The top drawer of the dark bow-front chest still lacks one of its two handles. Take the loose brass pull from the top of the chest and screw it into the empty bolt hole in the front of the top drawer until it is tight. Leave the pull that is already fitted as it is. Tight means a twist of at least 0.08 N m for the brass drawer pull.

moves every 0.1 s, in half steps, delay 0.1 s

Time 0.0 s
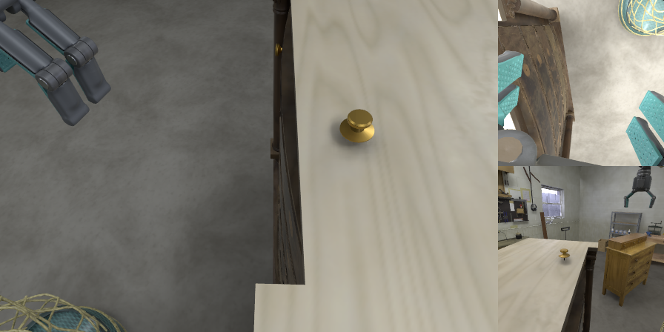C554 R446555308499600500410499543112e328510326

hold
R512500504500498500500
R533500514500494500500
R560506525500492500500
R584512535500488500500e578508501
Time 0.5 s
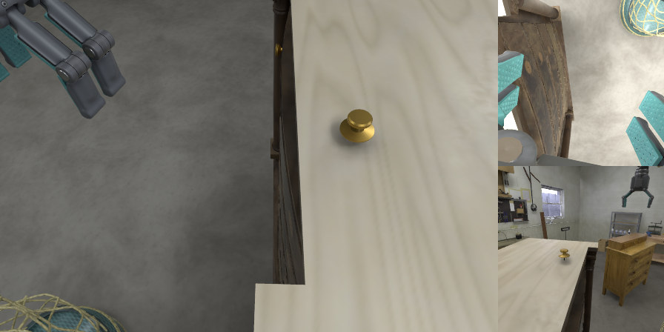C554 R453555311499600500408499539112e334510325

R596516539500486500500e590512502
R597520541500486500495e591516499
R594524540502486499500e590520498
R593526539502486499492e590524498
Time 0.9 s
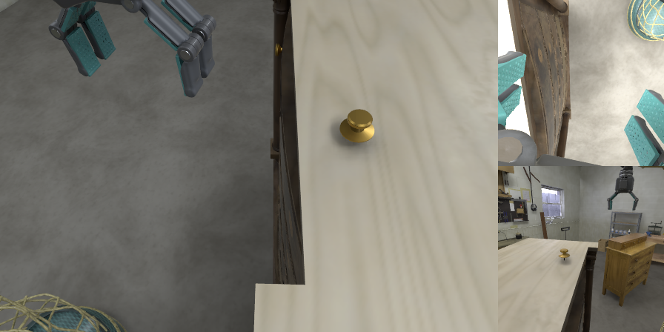C554 R474560320498600499404499529107e355514325

R593528539501486497500e590526498
R594532540501484497493e589532496
R593536542502484499500e592538497
R590536538502486499494e592542497
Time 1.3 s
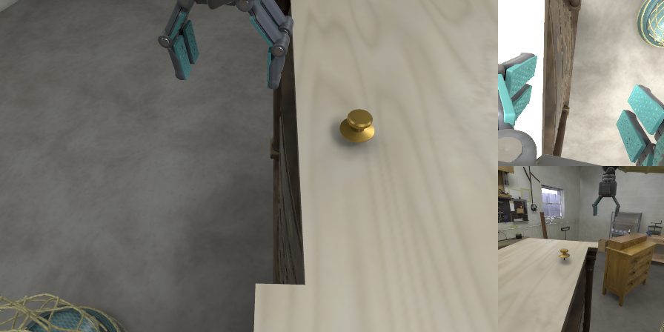C554 R493566327499600499402499519094e371519325

R589538539502486499500e590546495
R588542538502486499493e590554495
R588546538501486497500
R587550536501486497495
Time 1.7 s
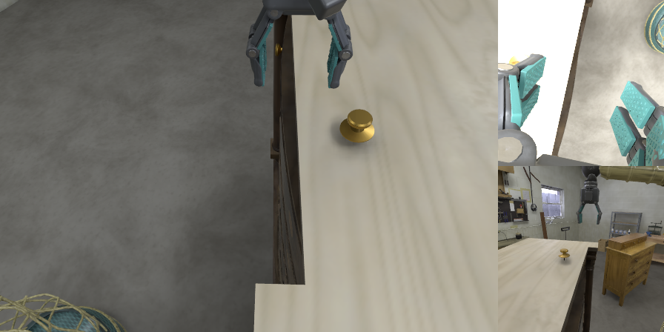C554 R513575335498600499400498509081e392530324

R579552536502486499500
R572552532502486499500
R561550527502488499500
R546546522502490499500
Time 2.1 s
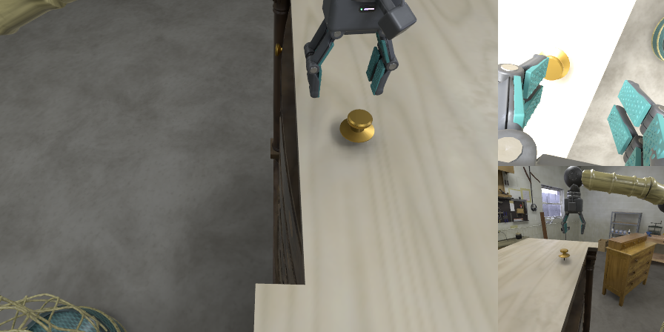C554 R532588343498600499400498497076e416549321

R530538516502492499500
R517530511502494499500
R508520504501496497500
R502510503
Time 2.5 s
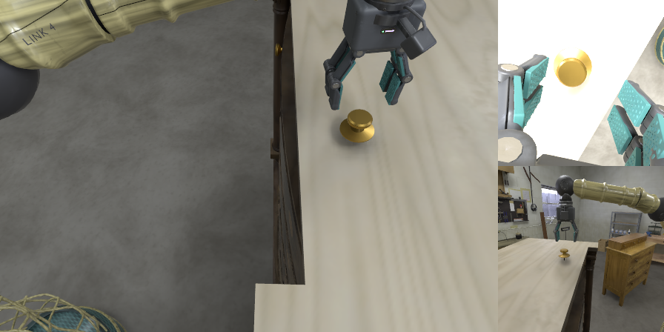C554 R538595345499600499400499492076e421556320

R498502504
hold
hold
R499498498
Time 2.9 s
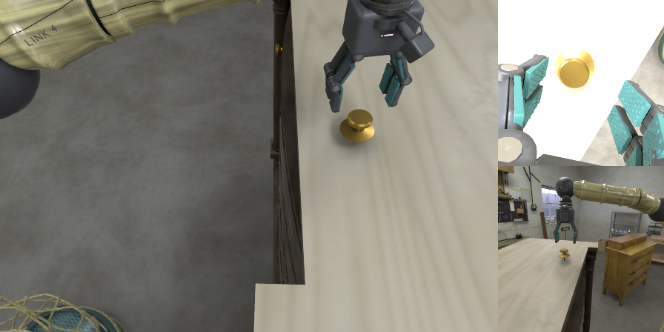C554 R538596346499600499400499492076e421556320

hold
hold
R494496499
hold
R496496501
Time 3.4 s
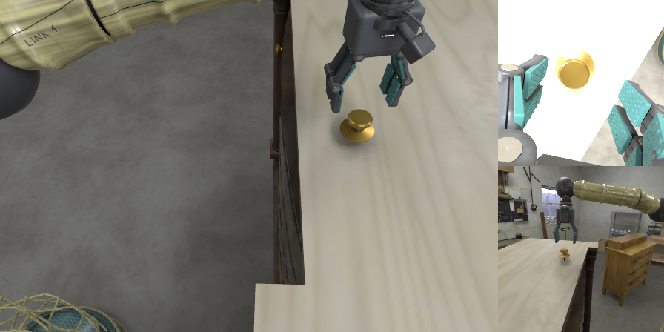C554 R538596345499600499400499492076e421556320

hold
hold
R506512501e506514506
R512526504502500499494
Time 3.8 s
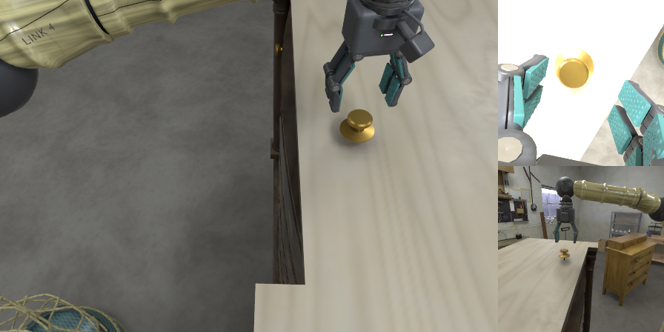C554 R538596346499600499400499492076e421556320

R511540505
R506546501500500500492
R501542502
R497532502
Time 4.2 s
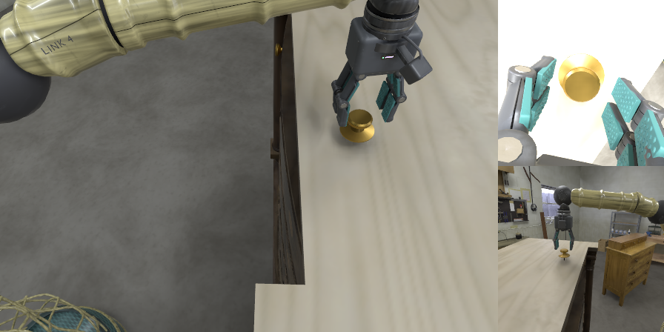C554 R540605346499600500400499492062e422559322

R496522501
R497516499
hold
R498500501502498499497
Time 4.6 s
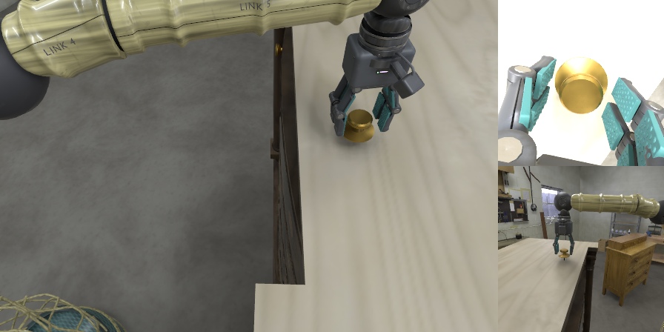C554 R540611346500600500400500492063e422559323

R497498499502498499494
R496496501500500500500
hold
hold
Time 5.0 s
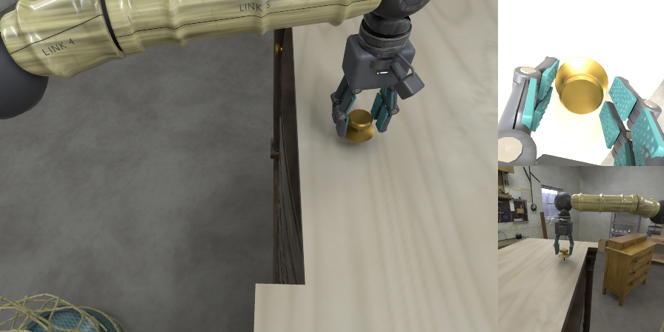C554 R540610346500600500400500492056e421559323

R499500498500500500460
R497498499500500500460
R497496499500500500460
R497498499500500500490
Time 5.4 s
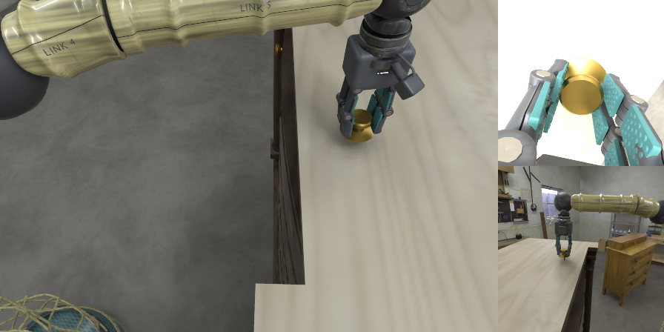C554 R540611346500600500400500492038e422559323

R497498499500500500490
R497496499499500498490
hold
R497496502500500500500
R497498502
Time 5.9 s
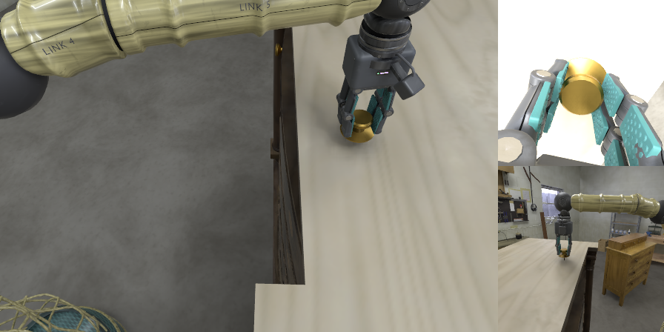C554 R540610346500600500400500492038e421559323

hold
hold
hold
hold
Re504490481
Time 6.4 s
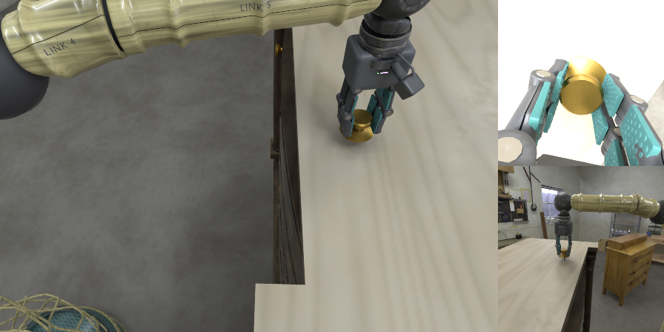C554 R540611346500600500400500492038e421559323

Re507482464
R498498497e508482458
Re509484460
Re511486459
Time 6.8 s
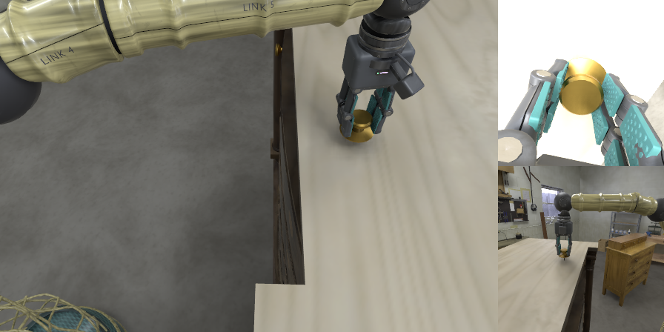C554 R540611346500600500400500492038e423555315

Re513490458
Re513494458
Re514496459
Re515498458
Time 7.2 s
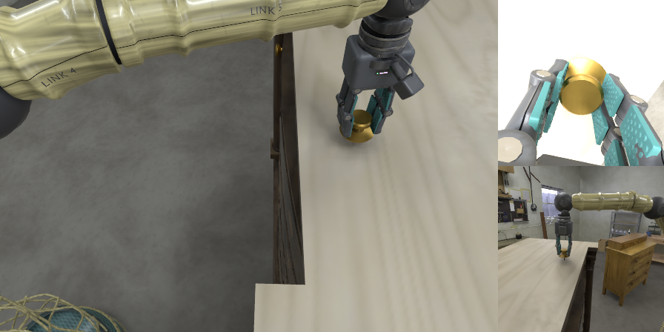C554 R540611346500600500400500492038e425554308

Re517500460
Re517504460
Re517506460
Re518510462
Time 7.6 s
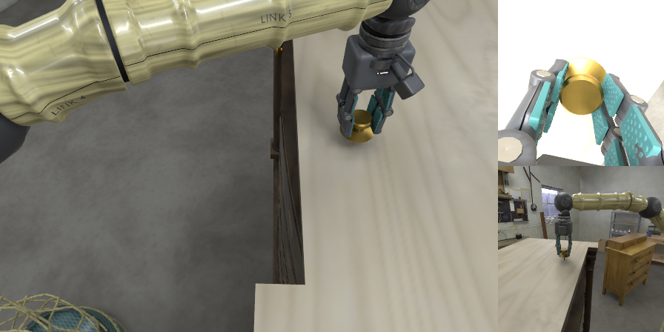C554 R540611346500600500400500491038e429554297

R496486501
R492466498e501494487
R477448494494494494500e478464486
R458436487487486484500
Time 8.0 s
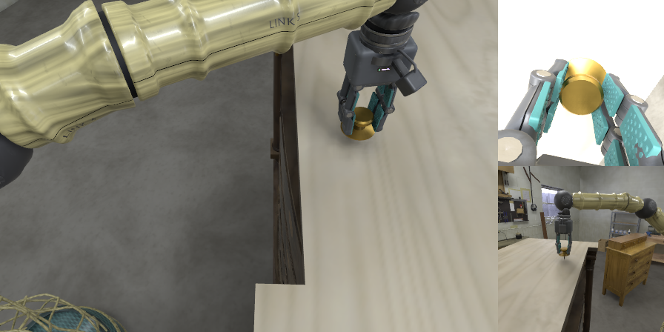C554 R540607346500600499400500491038e428551293

R438436483481480479500
R421444483478478478500
R412462484478478478500
R411476482477478477500
